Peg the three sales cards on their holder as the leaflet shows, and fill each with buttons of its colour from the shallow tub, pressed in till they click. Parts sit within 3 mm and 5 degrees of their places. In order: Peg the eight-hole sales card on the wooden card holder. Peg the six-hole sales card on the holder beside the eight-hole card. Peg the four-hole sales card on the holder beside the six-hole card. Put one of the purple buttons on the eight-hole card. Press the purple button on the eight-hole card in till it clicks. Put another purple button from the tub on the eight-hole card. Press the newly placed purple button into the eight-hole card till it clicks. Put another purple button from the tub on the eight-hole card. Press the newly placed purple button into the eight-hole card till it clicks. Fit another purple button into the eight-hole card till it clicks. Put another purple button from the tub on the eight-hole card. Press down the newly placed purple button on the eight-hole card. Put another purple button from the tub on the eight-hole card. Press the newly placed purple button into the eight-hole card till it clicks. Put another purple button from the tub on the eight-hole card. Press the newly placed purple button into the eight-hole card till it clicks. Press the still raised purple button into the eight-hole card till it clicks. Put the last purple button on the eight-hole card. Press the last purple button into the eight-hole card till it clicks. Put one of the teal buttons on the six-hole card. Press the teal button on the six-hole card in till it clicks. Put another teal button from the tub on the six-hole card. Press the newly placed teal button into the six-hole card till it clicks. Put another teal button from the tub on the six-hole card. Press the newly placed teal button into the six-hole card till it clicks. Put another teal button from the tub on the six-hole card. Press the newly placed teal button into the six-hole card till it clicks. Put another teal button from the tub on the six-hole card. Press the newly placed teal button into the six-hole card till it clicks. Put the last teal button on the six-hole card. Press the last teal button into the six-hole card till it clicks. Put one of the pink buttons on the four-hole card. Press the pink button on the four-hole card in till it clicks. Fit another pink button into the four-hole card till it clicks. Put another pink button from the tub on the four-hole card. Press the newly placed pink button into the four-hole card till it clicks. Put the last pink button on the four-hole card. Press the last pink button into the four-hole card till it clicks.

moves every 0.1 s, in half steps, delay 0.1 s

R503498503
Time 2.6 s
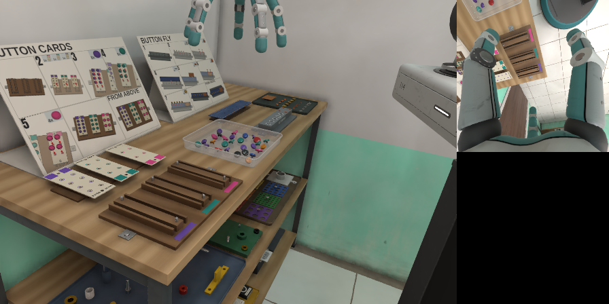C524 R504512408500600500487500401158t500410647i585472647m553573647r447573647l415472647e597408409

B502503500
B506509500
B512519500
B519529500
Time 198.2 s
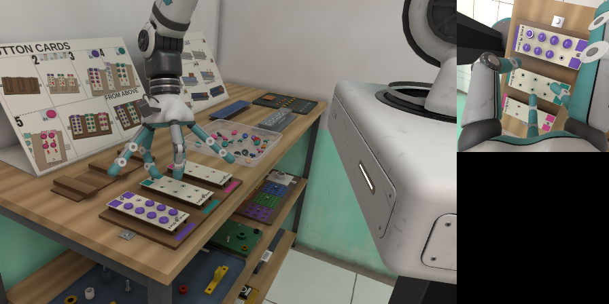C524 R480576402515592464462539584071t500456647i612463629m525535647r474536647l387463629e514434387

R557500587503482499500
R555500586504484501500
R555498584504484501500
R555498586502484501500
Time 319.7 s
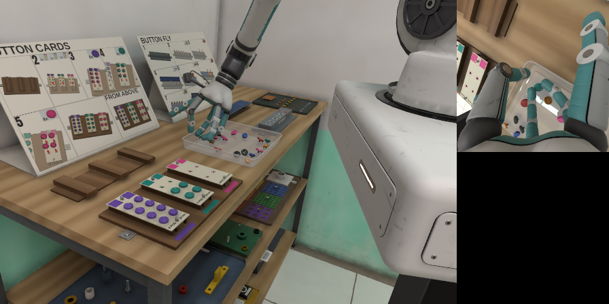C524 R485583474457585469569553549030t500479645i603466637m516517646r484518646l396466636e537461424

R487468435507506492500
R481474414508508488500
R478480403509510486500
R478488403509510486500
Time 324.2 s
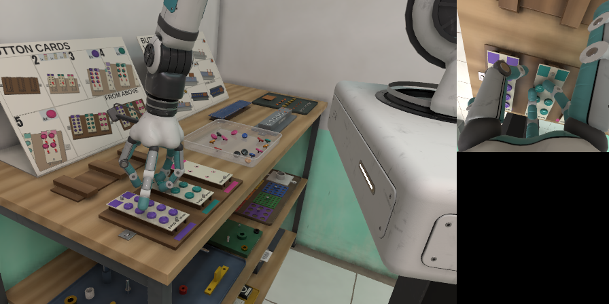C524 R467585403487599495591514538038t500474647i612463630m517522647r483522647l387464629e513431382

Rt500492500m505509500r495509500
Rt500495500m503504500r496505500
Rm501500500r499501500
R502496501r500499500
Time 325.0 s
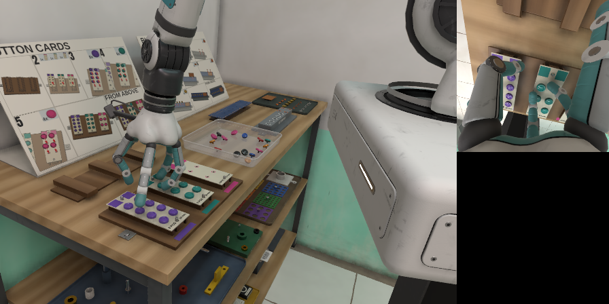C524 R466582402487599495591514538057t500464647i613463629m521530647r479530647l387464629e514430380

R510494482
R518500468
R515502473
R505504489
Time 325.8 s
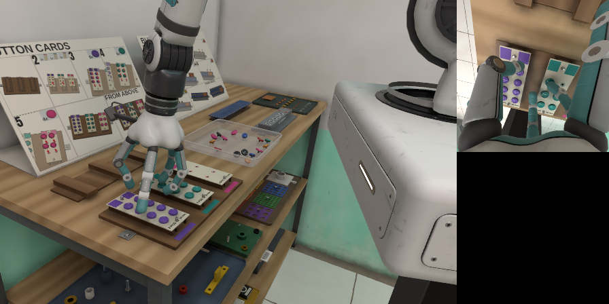C524 R468583398487599495591514538057t500464647i613463629m521530647r479530647l387464629e514429378

R502506501
hold
Rm501502501
hold
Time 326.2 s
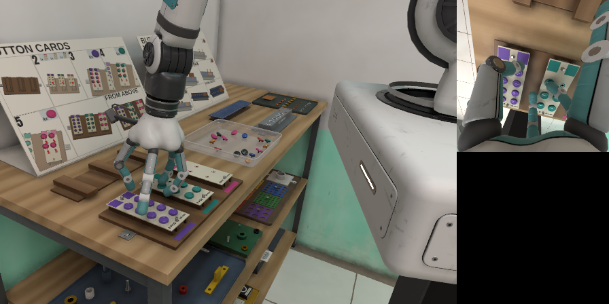C524 R468584398487599495591514538056t500464647i613463629m520528646r479530647l387464629e513429379

R503500499
R505480504m502503502
R512460514t500498500m503504502r499501500
R530450539501492496500t500495500m504505500r497504500
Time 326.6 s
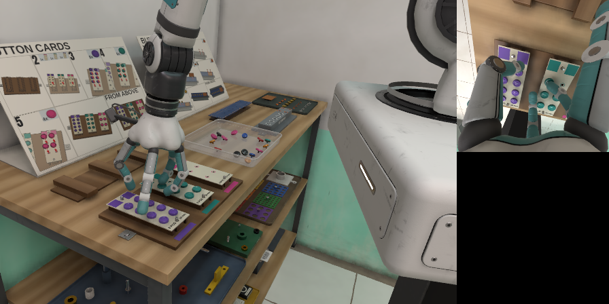C524 R468582398487599495591514538057t500464647i613463629m521530647r479530647l387464629e514428378

R547458563503484490500t500493500m504505499r496506500
R557474579505482489500
R560488584505482489500
R560496584506480487500r499501500
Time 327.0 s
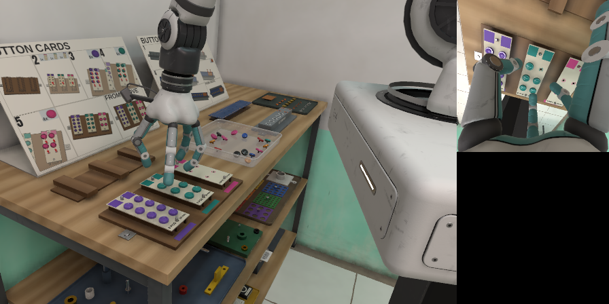C524 R477574410492600496588509546069t500457647i613463629m525535647r475535647l387464629e522424380

R562498584508480488500
R562500584507482490500
R562502584507482490500
R562502584509482490500
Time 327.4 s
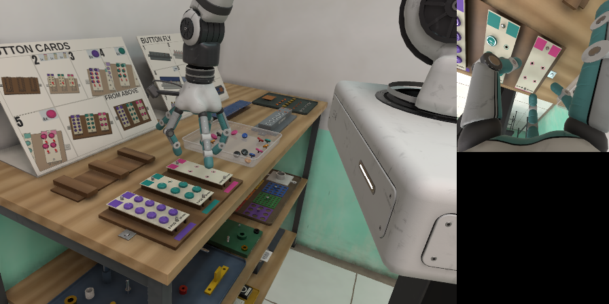C524 R490574428500600500581500559072t500456647i613463629m526536646r474536647l387464629e527425388

R562502582509482490500
R562500582509482490500
R562502582509482492500
R560500582509482492500
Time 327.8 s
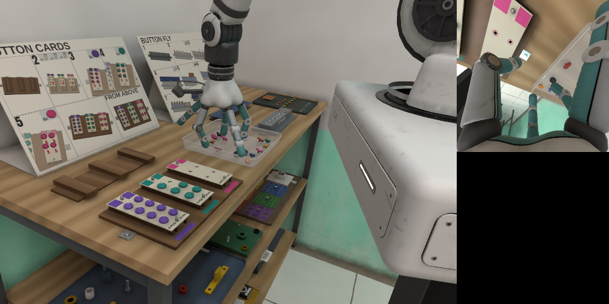C524 R503574446506600506572492569072t500456647i613463629m526536646r474535647l387464629e531428395

R560500582511482493500
R562502582511482491500
R562502582511482491500
R560500582511482493500
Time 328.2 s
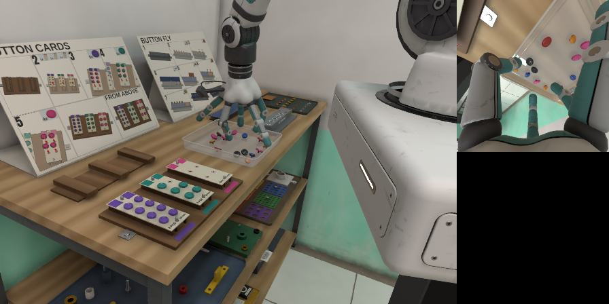C524 R516575464510599513562484577072t500456647i613463629m526536646r474535647l387464629e537431402

R560500582510482495500
R563502580511482493500
R563502580511482493500
R561504580513482493500
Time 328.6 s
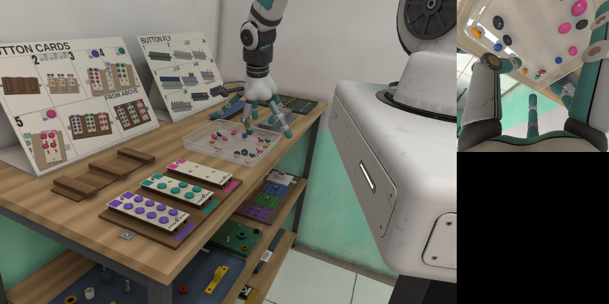C524 R529576482513597521550476583072t500456647i613463629m526536646r474535647l387464629e543435409

R560506577512482495500
R553514567509486497500
R543520555508490496500
R527524536
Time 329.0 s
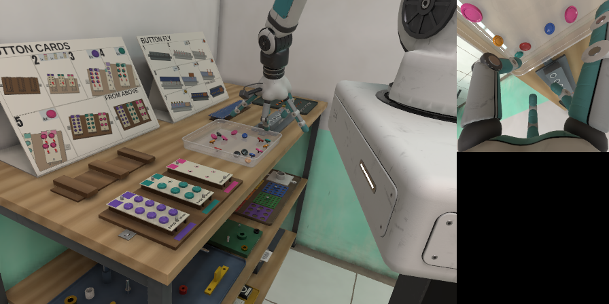C524 R542578501513595530537468587072t500456647i613463629m526536646r474535647l387464629e549443417

R514522517
R503512503502500501500
hold
R501498498
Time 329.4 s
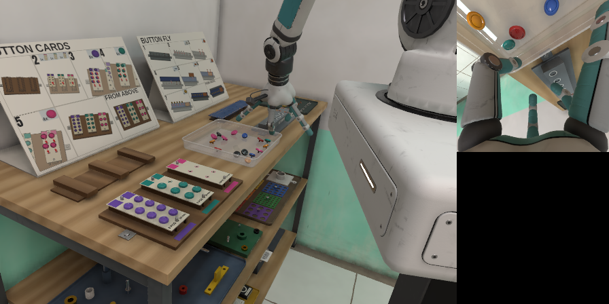C524 R545582505513594531536466587072t500456647i613463629m526536646r474535647l387464629e550446420

hold
R501502498
R499512497
R499522497
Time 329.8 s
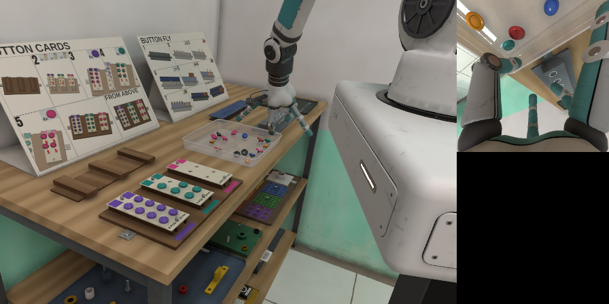C524 R545583505513594531536466587072t500456647i613463629m526536646r474535647l387464629e550447420

R499522497
R499514497
R497506491
R493500487
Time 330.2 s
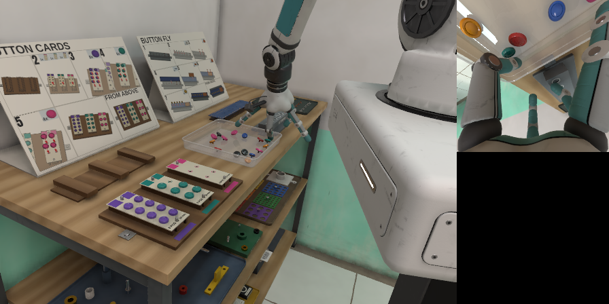C524 R544587504513594531536466587072t500456647i613463629m526536646r474535647l387464629e550449421

R490498484
R490498484
R491498482
R492498485
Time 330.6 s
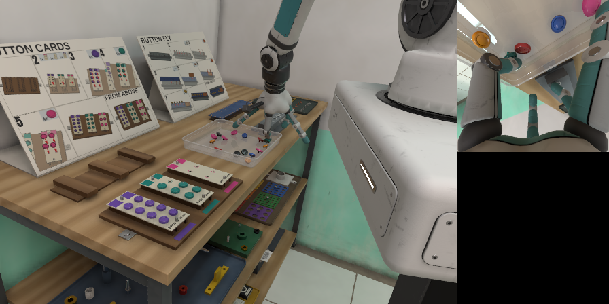C524 R542587501513594531536466587072t500456647i613463629m526536646r474535647l387464629e548448421

R492498485
R492498485
R490498484
R490498486
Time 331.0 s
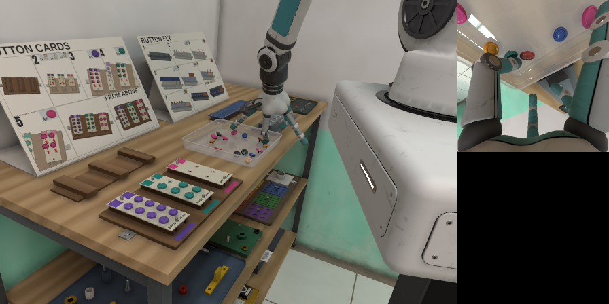C524 R541587499513594531536466587072t500456647i613463629m526536646r474535647l387464629e547447420

R496496492
R503492499
R506476502
R502464501
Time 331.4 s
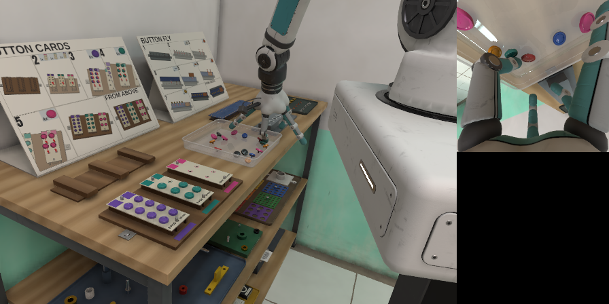C524 R540585498513594531536466587072t500456647i613463629m526536646r474535647l387464629e547445418

R501470498
hold
hold
hold
R505504497
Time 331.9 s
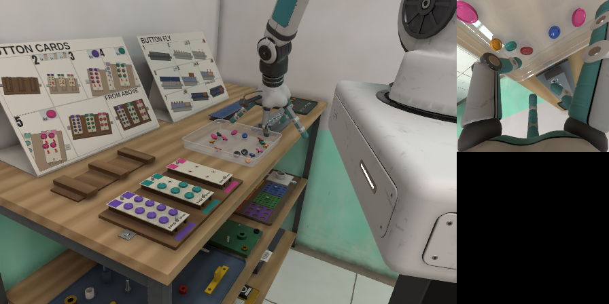C524 R540582498513594531536466587072t500456647i613463629m526536646r474535647l387464629e547443417

R509510497
R508516496
R503520497
R501518498
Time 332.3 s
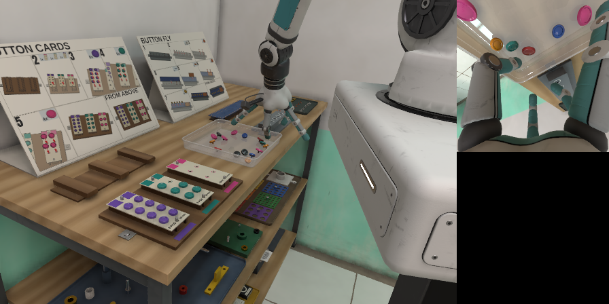C524 R541585498513594531536466587072t500456647i613463629m526536646r474535647l387464629e548445418

R499512497
R495506494
R490502491
R487498488
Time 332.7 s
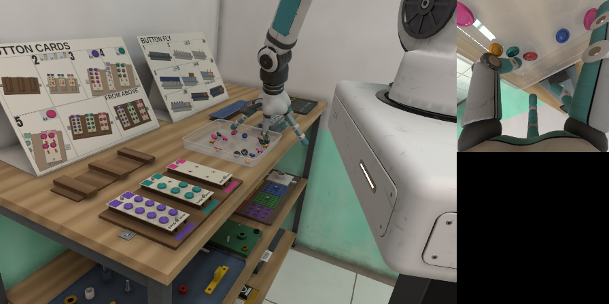C524 R541587497513594531536466587072t500456647i613463629m526536646r474535647l387464629e547446419

R487498488
R487498488
R489498488
R489498488
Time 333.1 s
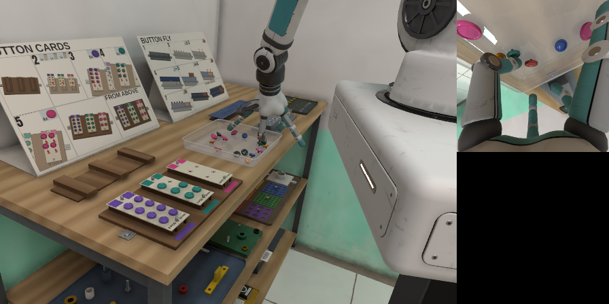C524 R538587495513594531536466587072t500456647i613463629m526536646r474535647l387464629e546445418

R487498488
R487498490
R488496490
R497496495
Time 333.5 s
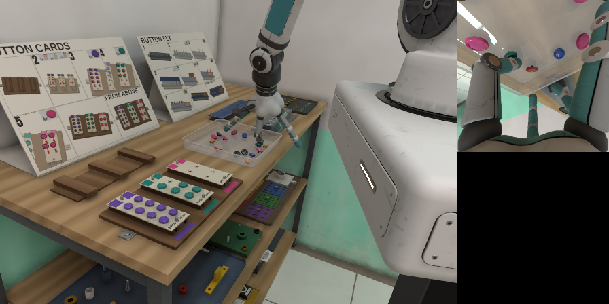C524 R535587493513594531536466587072t500456647i613463629m526536646r474535647l387464629e544445417

R504492501
R504476501
R503462499
R501472496
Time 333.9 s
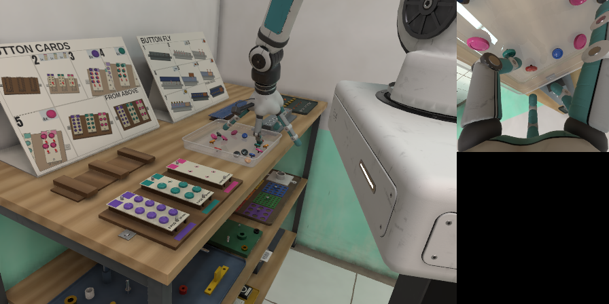C524 R535585493513594531536466587072t500456647i613463629m526536646r474536647l387464629e544443416

hold
R501498498
hold
hold
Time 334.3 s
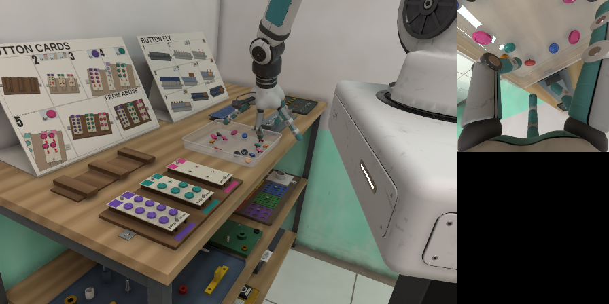C524 R535582493513594531536466587072t500456647i613463629m526536646r474536647l387464629e544441415

R501492496500494500500
R504486495497486501500t500502500m499499500r501498500
R504484493495480503500t500505500m497496500r503496500
R506488494495474503500t500505500m495493500r503496500
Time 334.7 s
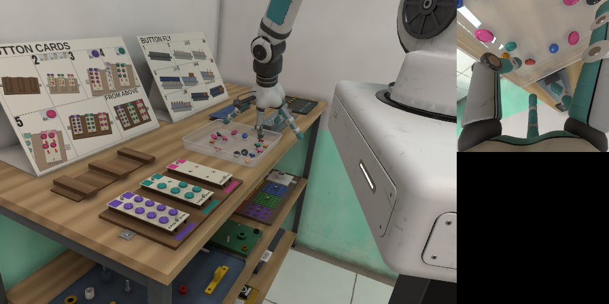C524 R535580492510595531530467590070t500457647i613463629m526535646r475535647l387464629e546439414

R504492493495472503500t500505500m497496500r503496500
R504492493493472502500t500505500m497496500r503496500
R505492491494472500500t500501500m499500500r500499500
R505492491494472500500t500508497i498501502m496494498r504494498l502500502
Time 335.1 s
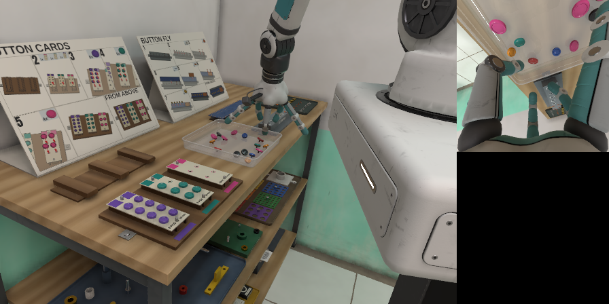C524 R536579491504596528514471595059t500463647i613463629m522530646r478531647l387464629e548438413

R505494491492470500500t500501500i499500500m500499500r501499500l500499500
R504492493492468500500t500502500m499499500r502498500l501500500
R504492493492466500500t500509497i497501503m495493498r506492497l502501502
R505492491492464500500t500500501i501500499m500500501r500500501l500500499
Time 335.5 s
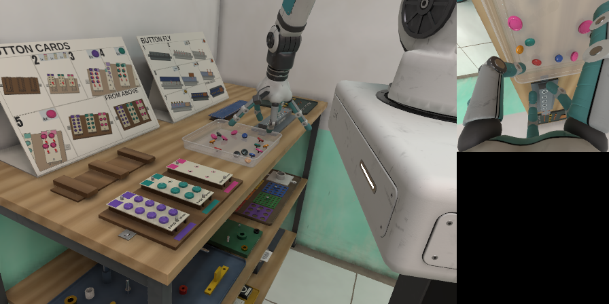C524 R536577490498597523490477597052t500466646i611464630m520528646r480528646l388463630e551437413

R504494493490462499500t500498501m500500501r499501501l497499497
R504494493490462497500
R502496492490464497500
R500496492492464498500
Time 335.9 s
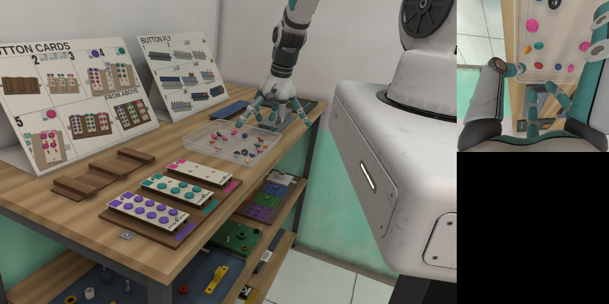C524 R537577488494599516467483593050t500467646i612464630m519527647r480527647l390464632e553437414

R502496492493462496500
R502494494493462496500
R500496494492464493500
R500496494494464494500
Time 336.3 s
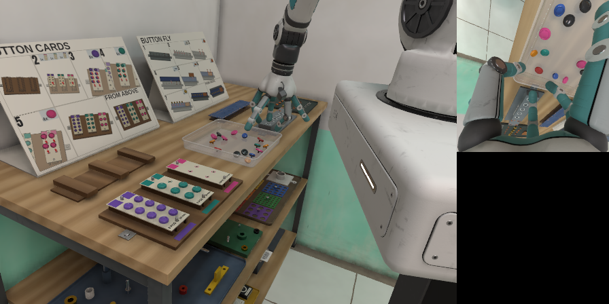C524 R537576487494599508442490581051t500466647i612464629m520527647r480528647l389464631e553438414

R500498494494464494500
R500498494494464494500
R497498495494464492500
R497498495494464492500
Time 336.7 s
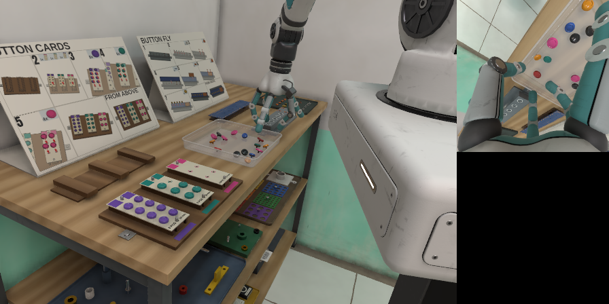C524 R537576486497600502422497563051t500466647i612464629m520527647r480528647l389464631e552440415

R497498495496464492500
R497498495496464492500
R496500492497464491500
R495500494499464491500
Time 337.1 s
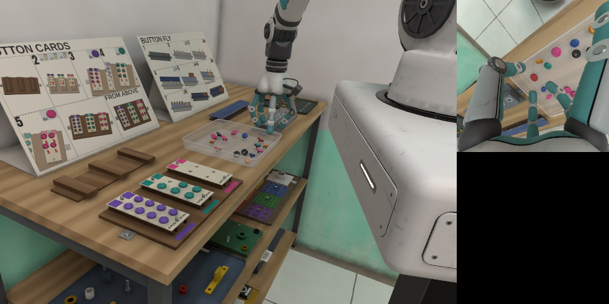C524 R537576485503600498408504540051t500466647i612464629m520527647r480528647l389464631e550441416

R495500494499464491500
R495500494499464491500
R495502494499462491500
R494502494499462489500
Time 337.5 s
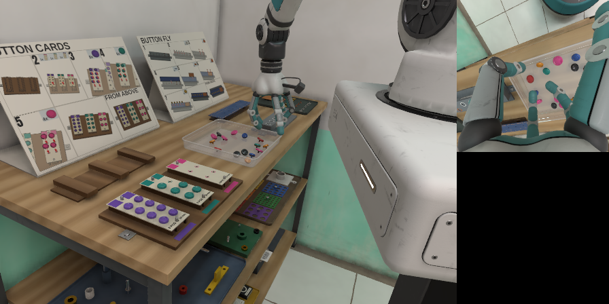C524 R536576484511599499401511510051t500466647i612464629m520527647r480528647l389464631e547441416

R494502494501464490500
R493502496500464492500
R495504494500464492500
R495506494503464490500
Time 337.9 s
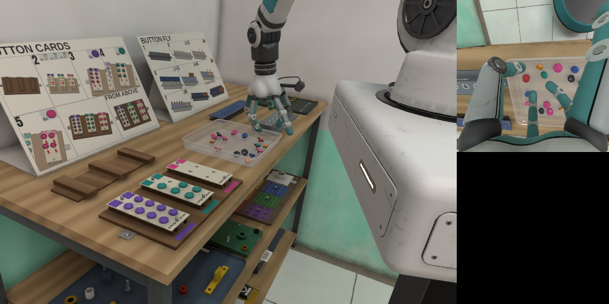C524 R535577484517599502402517486051t500466647i612464629m520527647r480528647l389464631e545441415

R494504494505464491500
R491504495505464491500
R493506496505464491500
R495506496504464493500
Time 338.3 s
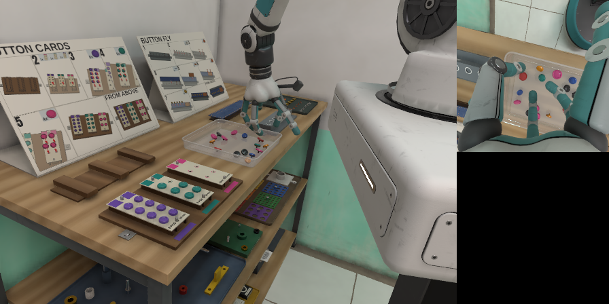C524 R533579483523597511413525458051t500466647i612464629m520527647r480528647l389464631e541441413

R495506494504464493500
R495506496506464494500
R495506496506468494500
R495508496506474495500
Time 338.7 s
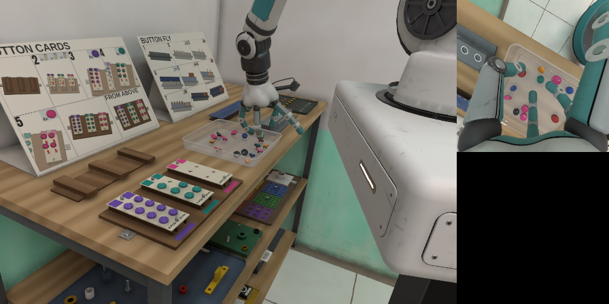C524 R532580483523595519426530440052t500466647i612464629m520527647r480528647l389464631e540440412

R497510495503482497500
R499512496503490499500
hold
hold
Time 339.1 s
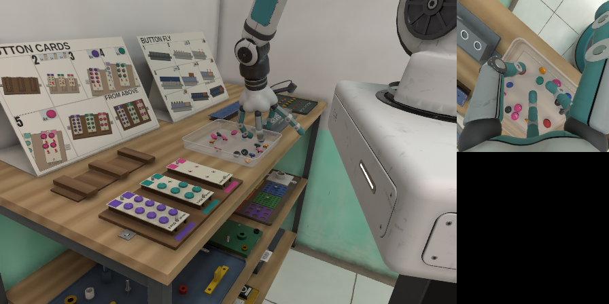C524 R531583483523594525437534430052t500466647i612464629m520527647r480528647l389464631e539441412

hold
hold
hold
R501498496
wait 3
R505510504500498500500
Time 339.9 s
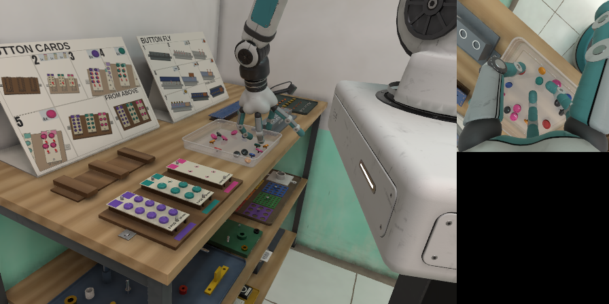C524 R531583482523594525437534430052t500466647i612464629m520527647r480528647l389464631e539441412

R508522507
R507524504
R502516501
R504506501
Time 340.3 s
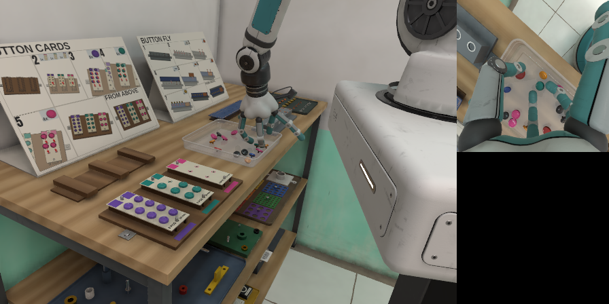C524 R532587484523594525437534430052t500466647i612464629m520527647r480528647l389464631e539443415

R507502504t500502500m499498500r502498500l498500498
Rt500502499m499498499r502498499l499500499
R501500498t500503499i499500501m498498499r502497499l501500500
R498502493t500502500i501500500m498498500r502497500l498499498
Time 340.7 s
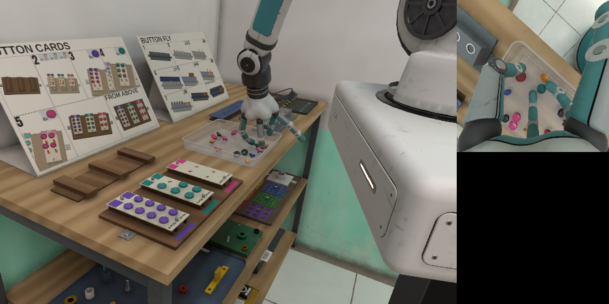C524 R533588485522594525437534430048t500468646i612464629m519526646r481526647l390464632e539445416

R496502492t500505500m497496500r503495500
R497502495t500508501m495493501r505493501
R497500495t500510500m494492500r504494500
Rt500504500m500501500
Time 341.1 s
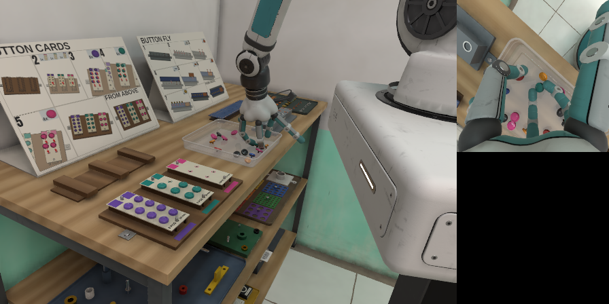C524 R532589484522594525437534430037t500474646i614464629m516521647r484521647l389464631e539445416

Rt500504500r504496499
Rt500502499i499500501m496497498r504497498l499500499
Ri497501503l501500501
Ri496501504l502501502
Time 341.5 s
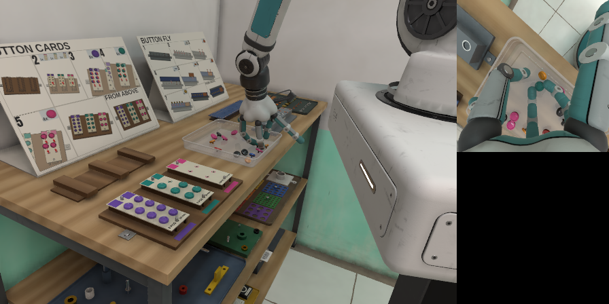C524 R532589484522594525437534430031t500479646i613464629m517521647r485517647l389464631e538445415

Rl502501502
Ri497501503
Rl502501501
Rr504499499
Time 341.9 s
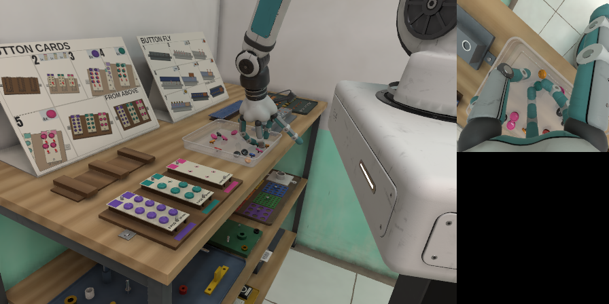C524 R532589484522594525437534430028t500480645i609465633m515517646r484517647l391465633e538445416

Ri499500501
Rl503501503
hold
Rl504501503
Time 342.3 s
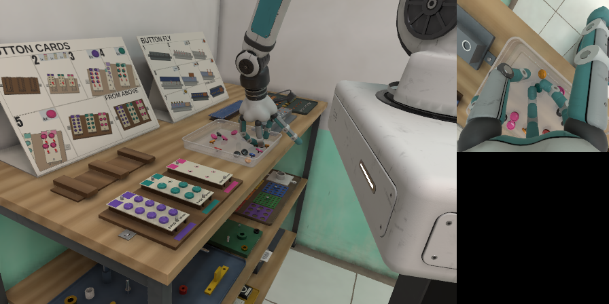C524 R532589484522594525437534430025t500480645i608465634m513516646r487516646l394466635e538445416

Rl500500499
R501496498l498499498
R501492498l500500499
R501488498l501500501
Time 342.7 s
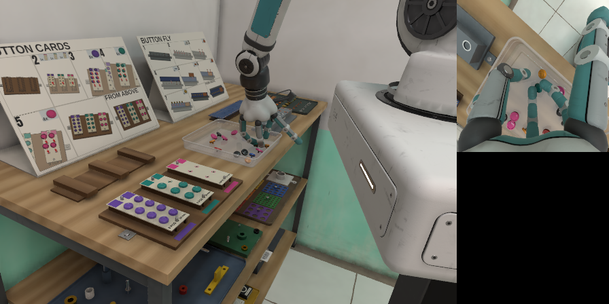C524 R532589484522594525437534430025t500480645i608465634m513516646r487516646l394466635e538445415

R501478496
R501470498t500498501i505498495m501502501r499501501l492497493
R501476498m501501501
Rt500501500i503499497m499500500r501499500l495499496
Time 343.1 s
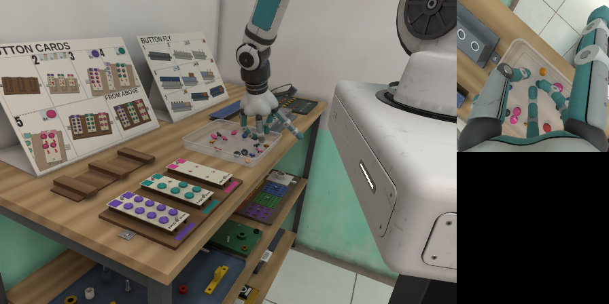C524 R532584484522594525437534430026t500479646i609465633m513517646r488517646l391464632e539441413

R503498497i501500499l502501502
Ri499500500l503501503
Rt500497501i504499496m502502501r498502501l498499498
R497494495t500493501i507498494m504505501r496505501
